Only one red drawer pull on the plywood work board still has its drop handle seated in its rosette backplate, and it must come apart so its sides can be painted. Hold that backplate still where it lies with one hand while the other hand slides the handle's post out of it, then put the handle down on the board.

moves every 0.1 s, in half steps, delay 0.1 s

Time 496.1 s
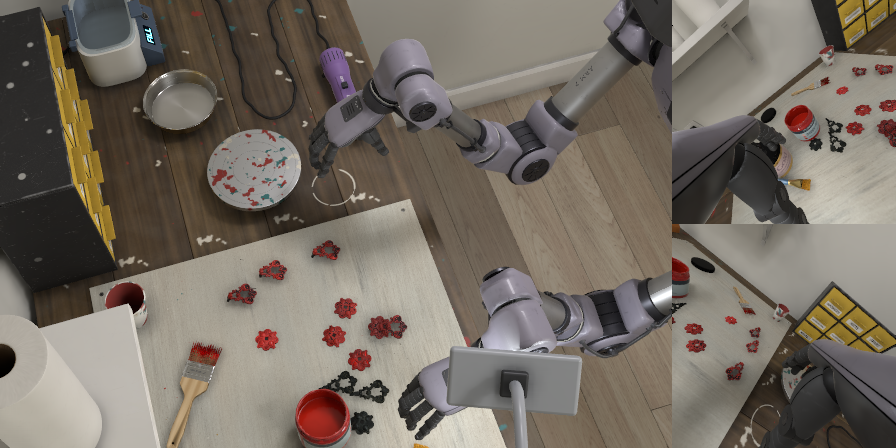C560 R486864490500600500404500471096t515488623i526605624m505606625r484606622l460602603e563875498 L521865381500600500596500529096t515512623i526395624m505394625r484394622l460398603e588876415

hold
B498495503
B495484509
B490470517
B486456525
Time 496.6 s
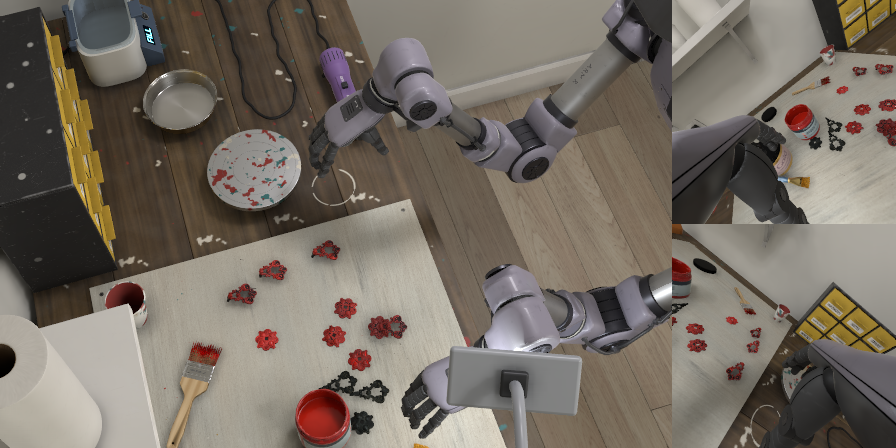C560 R486864492500600500405500468096t515488623i526605624m505606625r484606622l460602603e562875503 L524864383500600500595500531096t515512623i526395624m505394625r484394622l460398603e590876420

B483449529
B483448529
B485453526
B488463521
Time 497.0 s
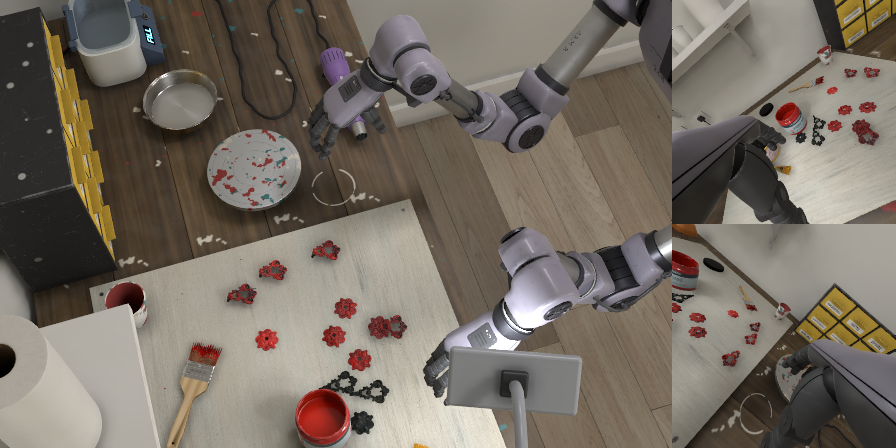C560 R486865503500600500408500460096t515488623i526605624m505606625r484606622l460602603e561875519 L532865398500600500592500539096t515512623i526395624m505394625r484394622l460398603e595876439

B493478513
hold
hold
hold
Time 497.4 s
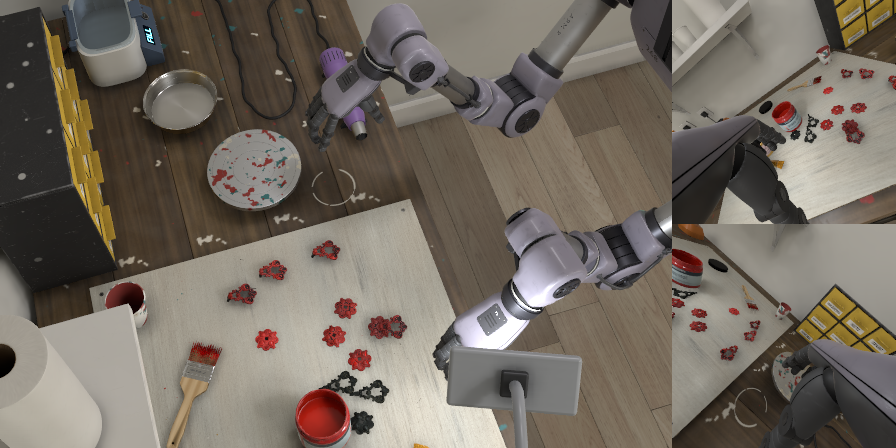C560 R485864505500600500409500458096t515488623i526605624m505606625r484606622l460602603e560875523 L534865401500600500591500541096t515512623i526395624m505394625r484394622l460398603e596876444

hold
hold
hold
hold
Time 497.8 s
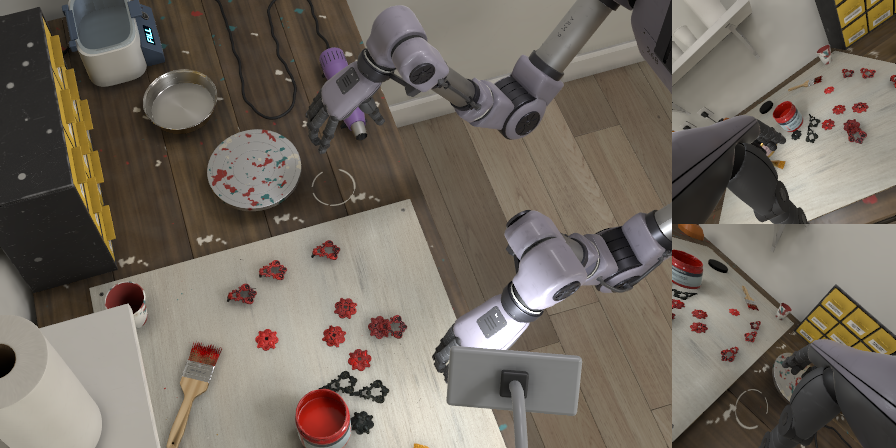C560 R485864505500600500409500458096t515488623i526605624m505606625r484606622l460602603e560875523 L534865401500600500591500541096t515512623i526395624m505394625r484394622l460398603e596876444

hold
Lr500504501
Lr502523499l503512505
Lr505557480l509542503
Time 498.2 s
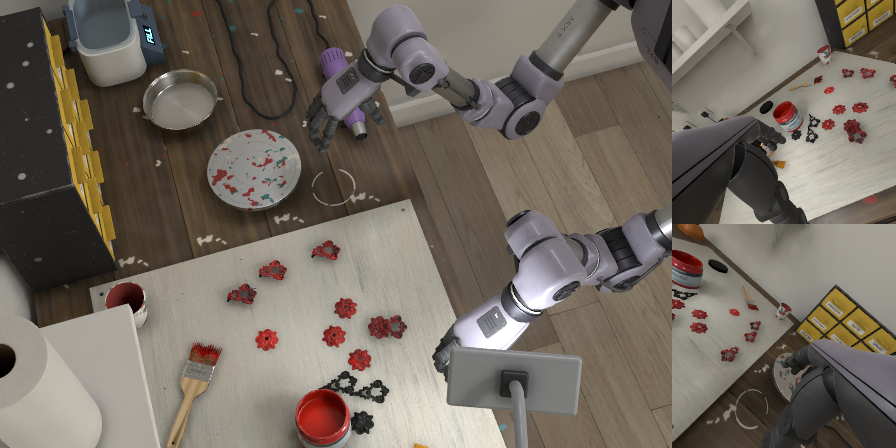C560 R485864505500600500409500458096t515488623i526605624m505606625r484606622l460602603e560875523 L534865401500600500591500541096t515512623i526395624m505394625r485401623l461400604e596876444

Lr504560455l513562480
Lr502539450l509549456
Ll504522456
Lr500501488l500502475
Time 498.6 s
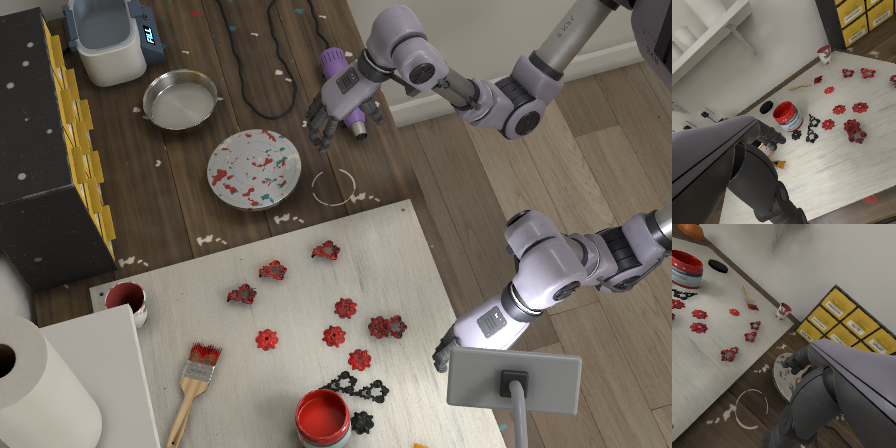C560 R485864505500600500409500458096t515488623i526605624m505606625r484606622l460602603e560875523 L534865401500600500591500541096t515512623i526395624m505394625r489461572l473463569e596876444

Lr500500494l500499492
Rt501501500i500501500 Lr500499496l500500497
Rt524515503i501509496m500505499r500501500
Rt552545494i502520490m500517497r499510496l499503498
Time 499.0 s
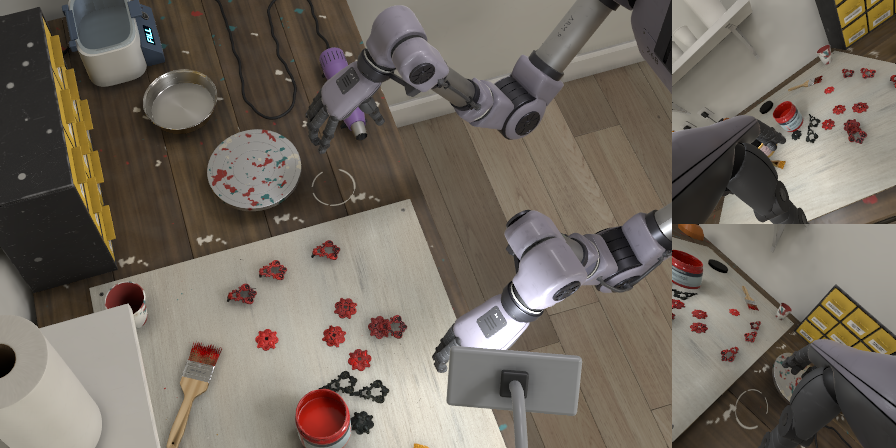C560 R485864505500600500409500458096t520491624i526606624m505607625r484606622l460602603e560875523 L534865401500600500591500541096t515512623i526395624m505394625r489460567l473463560e596876444

Rt558573475i504535476m500530490r498521491l499506496
Rt530589456i504532475m500537481r497526486l497514489
Rt494574457i502518483m500529481r497526482l496520482
Rm500515488r498514489l497514486
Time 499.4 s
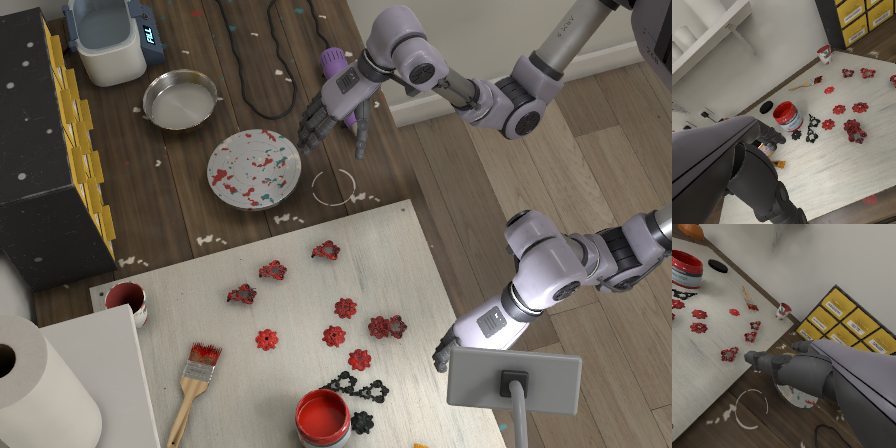C560 R485864505500600500409500458046t576584585i530641600m505647608r481634608l458614594e560875523 L534865401500600500591500541096t515512623i526395624m505394625r489460566l473463560e596876444

Rt484517491m500503497r499509491l499505495
Rt491503502i500499501m500487510r500500499l500499500
Rt492493511i499490509m500439522r504465518l503489509
Rt486485516i498482514m500398493r508413509l512446515
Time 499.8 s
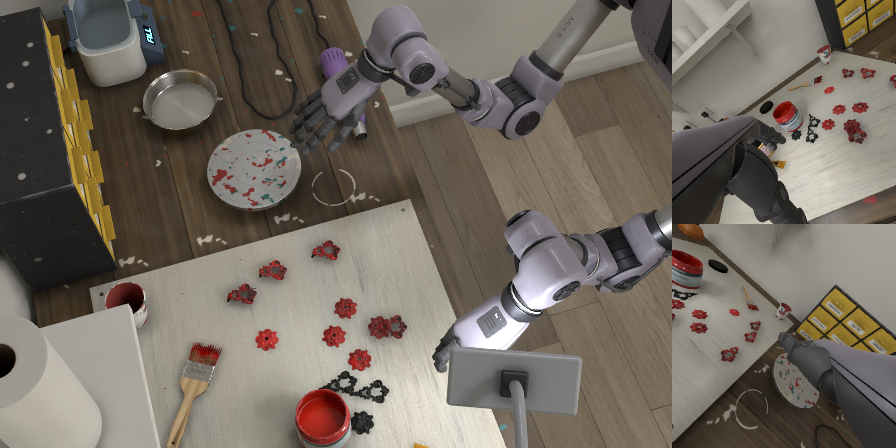C560 R485864505500600500409500458020t558599580i529636605m505631618r481634607l457617591e560875523 L534865401500600500591500541096t515512623i526395624m505394625r489460566l473463560e596876444

Rt478481514i497476515m500408450r508401466l517420488
Rt480485508i498483509m500450443r505435440l514432460
Rt488491503i499492503l506469453
Rt495496502i500499499
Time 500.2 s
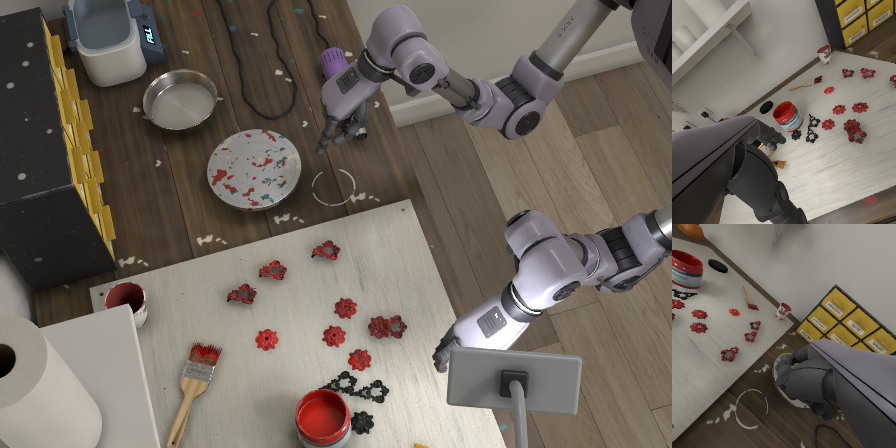C560 R485864505500600500409500458000t535580594i526608623m505539570r489537564l474535564e560875523 L534865401500600500591500541096t515512623i526395624m505394625r489460566l473463560e596876444

Rt498499501i500501499m500501494r500501495
R500502496500498500500i500503498l500501497 L498504502500500502500t500498501i500502501m500502500
R500510482496490500500t499500500 L494514510502504506500t500494501i499505501m500506500
R502518468494482498500 L490526518504506512500t500491501i499509501m500509500
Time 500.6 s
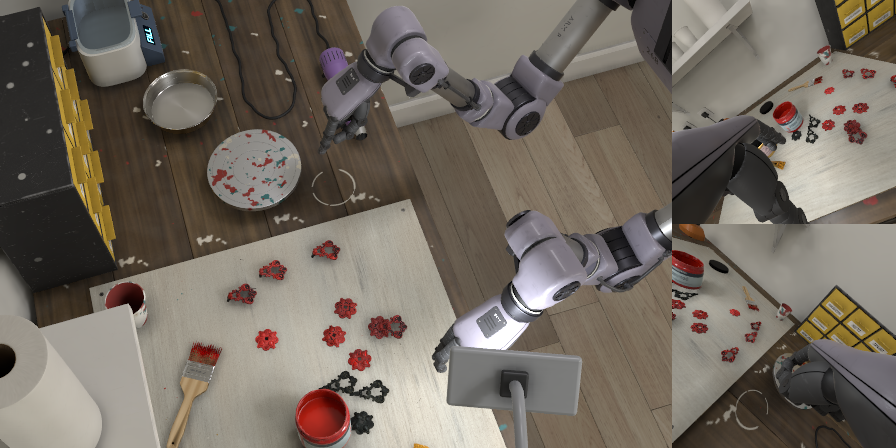C560 R485865503500600499410500456000t533579595i526606624m505540564r489538559l473536555e560875523 L533866402498600500592502540096t515510624i526397625m505396625r489460566l473463560e597877445

R502524456492474498500 L486534522506508518500t500490501i499510500m500511500
R502526450490470498500 L484536524506512520500t500490500i499510500m500511500
R502528446490470498500 L484536524506512522500t500490500i499510500m500511500
R502530444490470498500 L484534524506512524500t500489500i499510500m500511500
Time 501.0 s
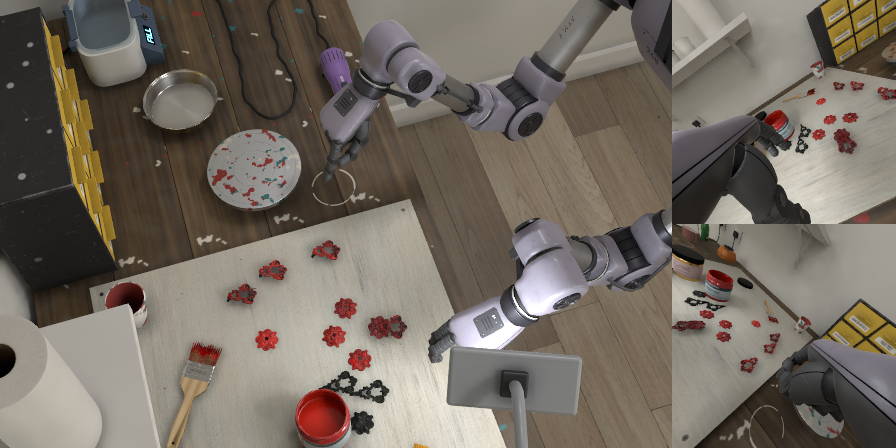C560 R486871492503600493422498438000t533579595i526606624m505540564r489538559l473536555e561876523 L530873407484599505593513533072t515497624i524410626m505410625r489460566l473463560e605884448

R502530444488470498500 L486530522506512526500t500489500i499511500m500511500
R500532442488470500500 L488528520506514526500t500488500i499511500m500511500
R500534442488470500500 L488526518506516526500t500489500i499511500m500511500
R500536440488468500500 L488524516504516528500t500491500i500505500m500505500
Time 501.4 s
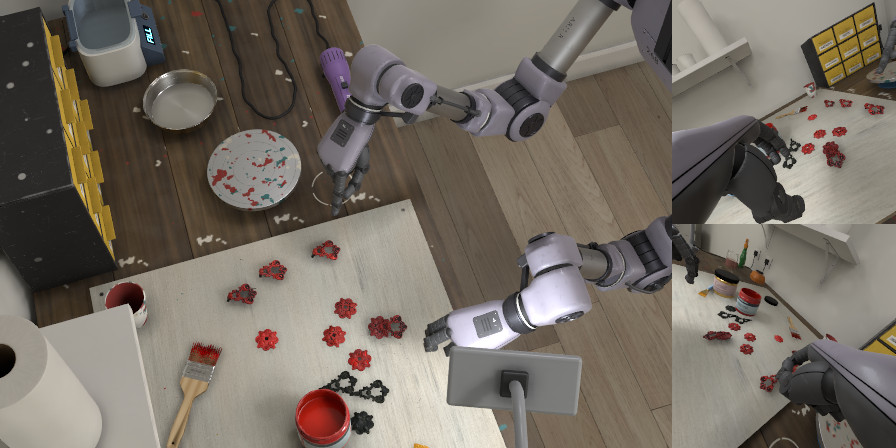C560 R487878480506599487437494422000t533579595i526606624m505540564r489538559l473536555e562876522 L526879411467594511592530525045t515483624i523424626m505424625r489460566l473463560e615890449

R500538440488470500500 L488524516504514528500t500498500i500505500m500505500
R500538442488472500500 L490522516506514528500t500497500
R498540440488472500500 L490520514506516530500i500503499r500500499l500500499
R498542440486472502500 L490520510504516530500t500501500i500501500
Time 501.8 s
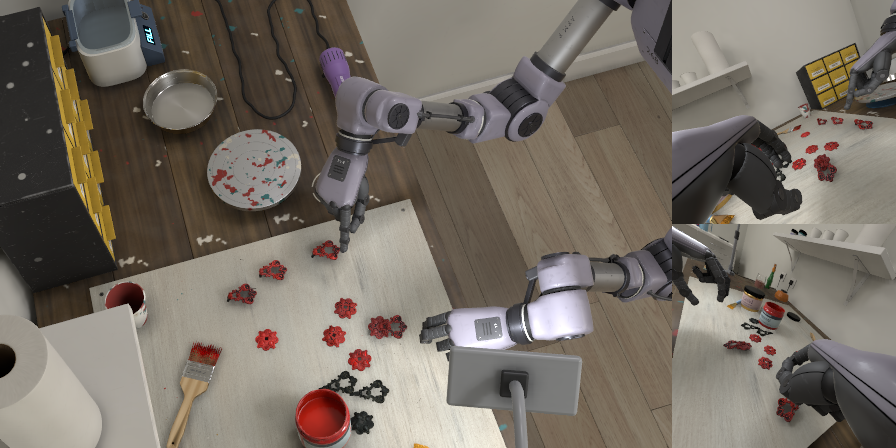C560 R487886467511597481456487411000t533579595i526606624m505540564r489538559l473536555e560874521 L523883415450584518586548515035t515479625i523429625m505428625r489460566l473463560e626895447

R498544440486472502500 L490522508504514528500t500499500
R500546438488470502500 L488526508504512530500
R502546438488472502500 L484528506502510530500r500500501l500500501
R504540442488474502500 L482530504502508526500
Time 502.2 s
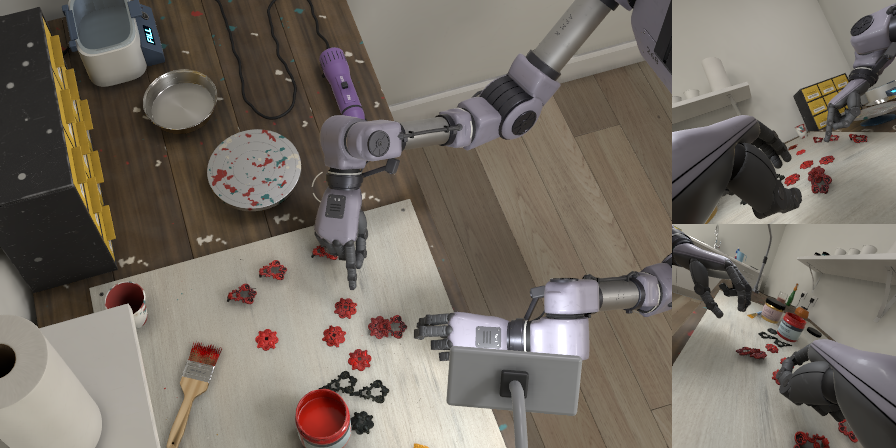C560 R488896453515595475476479405000t533579595i526606624m505540564r489538559l473536555e556869519 L519888417435572525575565509035t515478625i523429626m505429625r489460566l473463559e634897444

R504528458490482502500 L484524502502504518500
R502516474494488502500 L488518502500502512500
R502510488496494500500 L492510504
R500504492498496500500 L496506504500502504500
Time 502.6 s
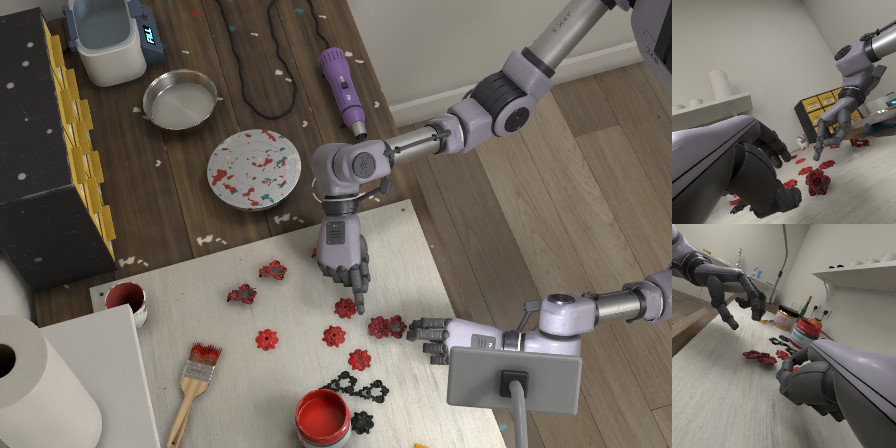C560 R488900446518594471486474405000t533579595i526606624m505540564r489538559l473536555e553864518 L516892418429565527568573507034t515478625i523429626m505429625r489460566l473463560e636897443

hold
R500500498
L500500500
hold
R500500500
